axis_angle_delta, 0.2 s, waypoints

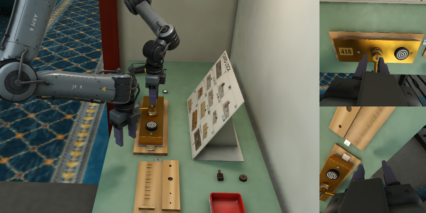R 169 -206 133, 0 0 -100, -64 -77 0, 50. L 255 63 129, 0 0 -100, -16 -99 0, 31. Base. Camera 288 -1109 849, -1 84 -54, 100 2 2

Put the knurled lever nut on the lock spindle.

right position: 0.0 0.1 0.0; rotation: 0.95 0.06 -0.30 0.5
left position: 1.8 8.0 -1.0; rotation: -0.17 0.12 -0.98 1.2; gripper: 4.4
base: 0.1 0.0 0.0
